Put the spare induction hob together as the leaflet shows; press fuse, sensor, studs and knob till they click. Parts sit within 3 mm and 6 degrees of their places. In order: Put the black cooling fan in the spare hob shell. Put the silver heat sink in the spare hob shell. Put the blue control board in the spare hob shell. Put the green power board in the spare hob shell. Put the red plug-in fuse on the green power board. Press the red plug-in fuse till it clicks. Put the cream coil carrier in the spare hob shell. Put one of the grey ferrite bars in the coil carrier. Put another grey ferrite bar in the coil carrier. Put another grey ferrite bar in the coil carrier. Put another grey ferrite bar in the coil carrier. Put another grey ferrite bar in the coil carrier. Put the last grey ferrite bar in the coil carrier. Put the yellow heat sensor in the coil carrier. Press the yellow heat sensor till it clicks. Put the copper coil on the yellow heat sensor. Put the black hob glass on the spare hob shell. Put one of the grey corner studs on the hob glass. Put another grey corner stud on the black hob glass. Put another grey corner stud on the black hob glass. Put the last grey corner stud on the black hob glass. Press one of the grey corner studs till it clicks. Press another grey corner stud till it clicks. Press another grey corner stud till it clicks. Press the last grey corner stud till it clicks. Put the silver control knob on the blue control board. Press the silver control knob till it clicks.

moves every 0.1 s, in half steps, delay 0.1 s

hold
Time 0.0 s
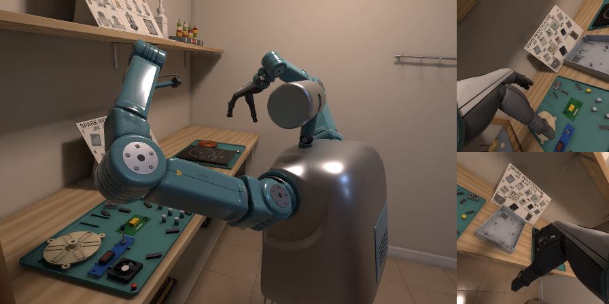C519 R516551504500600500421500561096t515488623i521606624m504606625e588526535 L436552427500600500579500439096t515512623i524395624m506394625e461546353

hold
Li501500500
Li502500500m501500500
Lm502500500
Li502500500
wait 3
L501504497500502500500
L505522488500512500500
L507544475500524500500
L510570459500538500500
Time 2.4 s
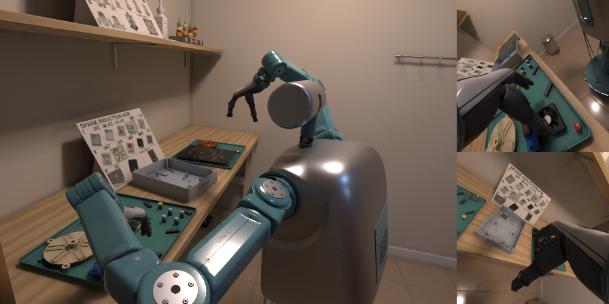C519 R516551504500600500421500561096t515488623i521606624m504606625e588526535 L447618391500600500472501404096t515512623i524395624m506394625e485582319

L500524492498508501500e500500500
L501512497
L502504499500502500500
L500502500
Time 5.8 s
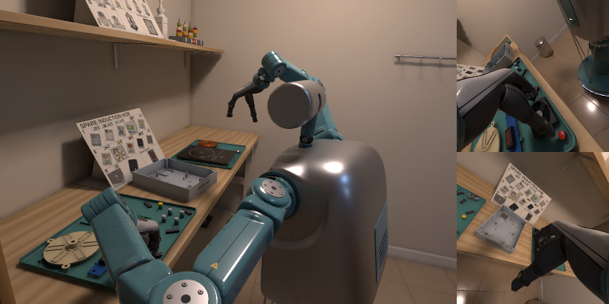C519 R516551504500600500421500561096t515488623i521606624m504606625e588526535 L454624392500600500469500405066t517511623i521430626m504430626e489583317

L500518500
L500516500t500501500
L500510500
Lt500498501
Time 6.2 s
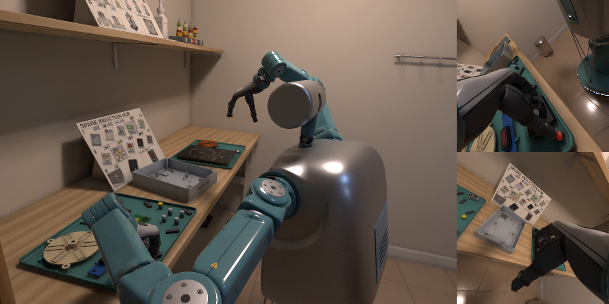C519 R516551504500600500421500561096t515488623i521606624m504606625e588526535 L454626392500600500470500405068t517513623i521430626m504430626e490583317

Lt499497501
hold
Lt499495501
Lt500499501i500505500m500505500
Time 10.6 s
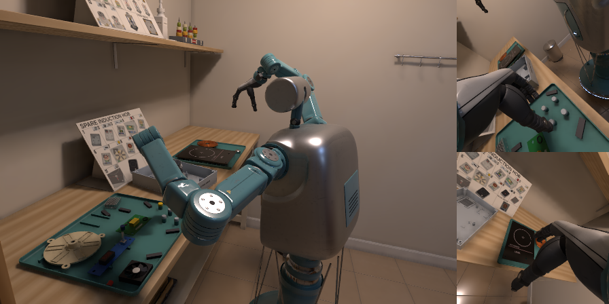C519 R522551565500600500421500561096t515488623i521606624m504606625e594526593 L461604452500600500470500405051t517504625i521438625m504438625e492581376

B513479500
B506489500
hold
hold
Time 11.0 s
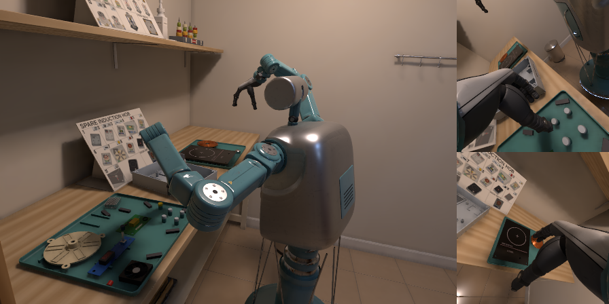C519 R523551574500600500421500561096t515488623i521606624m504606625e595526604 L462604461500600500470500405051t517504625i521438625m504438625e493581388

hold
hold
hold
hold
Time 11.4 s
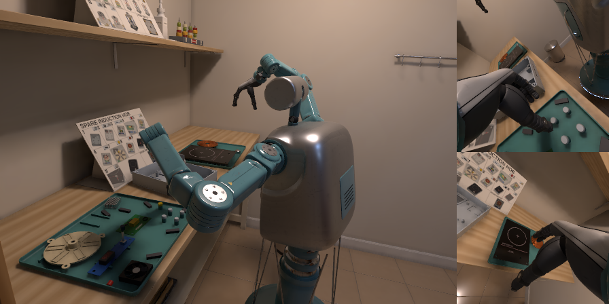C519 R523551573500600500421500561096t515488623i521606624m504606625e595526604 L462605461500600500470500405051t517504625i521438625m504438625e493581388

hold
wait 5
L488500521500502500500
L474502546500504500500
L459504576500508500500
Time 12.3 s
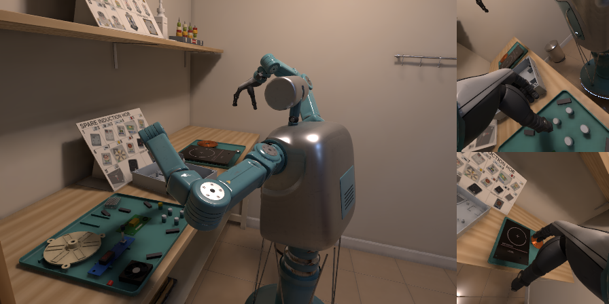C519 R523551573500600500421500561096t515488623i521606624m504606625e595526604 L460604464500600500469500405051t517504625i521438625m504438625e492580389

L447504598501510502500
L438504611501510502500
L437504616501510502500
L437504616501512502500e428462604
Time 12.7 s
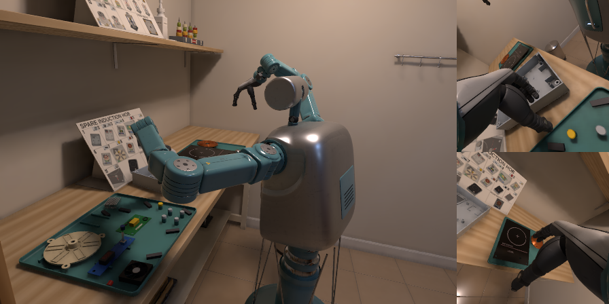C519 R523551573500600500421500561096t515488623i521606624m504606625e595526604 L448605485500600500462500407051t517504625i521438625m504437625e475572402

L437504616501512502500e436466616
L437504614501510502500e446476623
L438506609501510502500e461484623
L451506591503508503500
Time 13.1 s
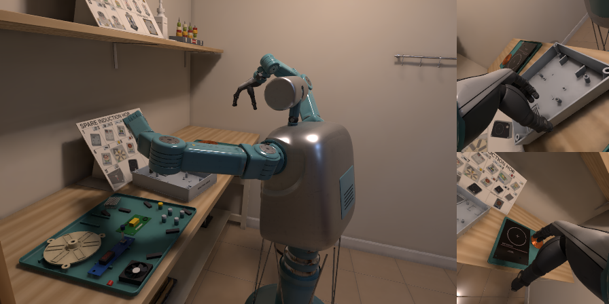C519 R523551573500600500421500561096t515488623i521606624m504606625e595526604 L433607512500600500454500411051t517504625i521438625m504437625e459564434

L464508568503506503500
L477508541501504502500
L486506521
L494504508
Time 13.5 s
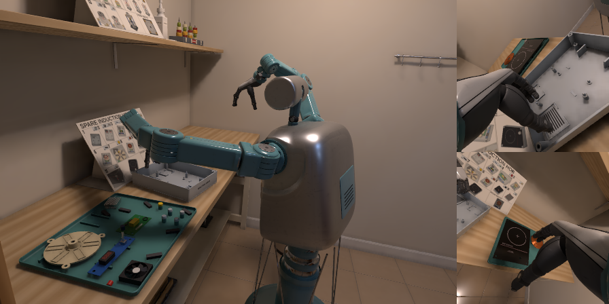C519 R523551573500600500421500561096t515488623i521606624m504606625e595526604 L428608522499600500451500413051t517504625i521438625m504437625e457565446

L497502503
L498502501
hold
hold
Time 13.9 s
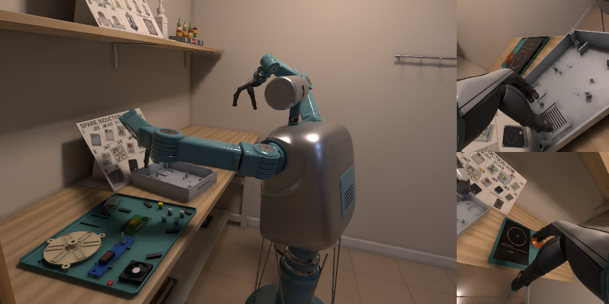C519 R523551573500600500421500561096t515488623i521606624m504606625e595526604 L427609523498600500451499413051t517504625i521438625m504437625e457565448

hold
L500506500502496499500
L503512501501490497500
L503520501
L500526500
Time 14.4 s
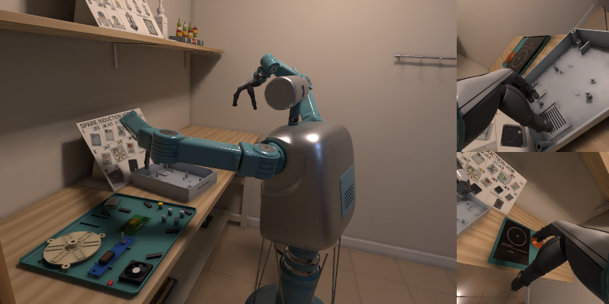C519 R523551573500600500421500561096t515488623i521606624m504606625e595526604 L427610523499600501454500411051t517504625i521438625m504437625e457566447

L500534500
L500540500
L500544500
L500544500e499512498
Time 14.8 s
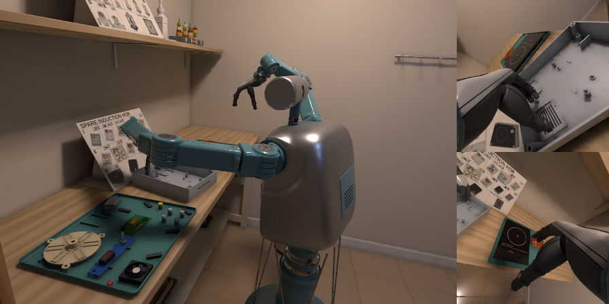C519 R523551573500600500421500561096t515488623i521606624m504606625e595526604 L428618523499600501455501411051t517504625i521438625m504437625e456570446

L500532500
L500518500
L500510500
L500506500
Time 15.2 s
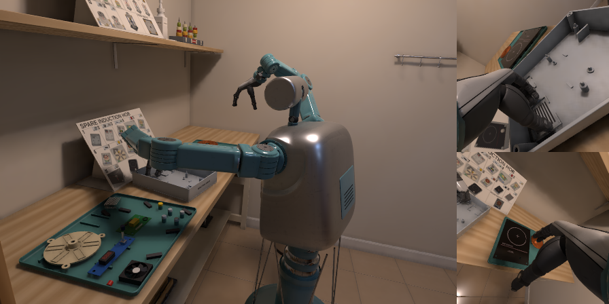C519 R523551573500600500421500561096t515488623i521606624m504606625e595526604 L428624523499600501455501411051t517504625i521438625m504437625e456571446

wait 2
L500500500
hold
Lt500503500i500496500m500495500
hold
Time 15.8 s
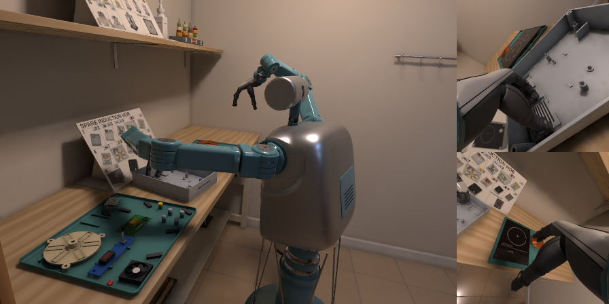C519 R523551573500600500421500561096t515488623i521606624m504606625e595526604 L428625523499600501455501411051t517504625i521438625m504437625e456572446

Lt500503500i500496500
Li500497500
Lt500501500
hold
hold
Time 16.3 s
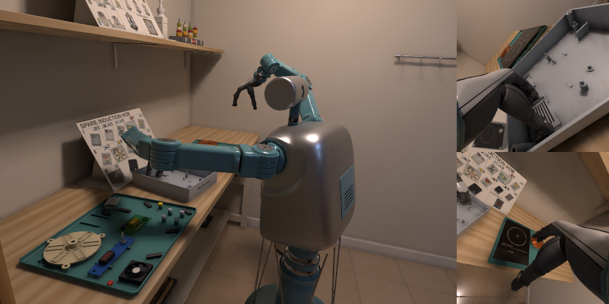C519 R523551573500600500421500561096t515488623i521606624m504606625e595526604 L428625523499600501455500411060t516508624i521433625m504433625e456572446

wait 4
L500498500
hold
hold
hold
L499474498
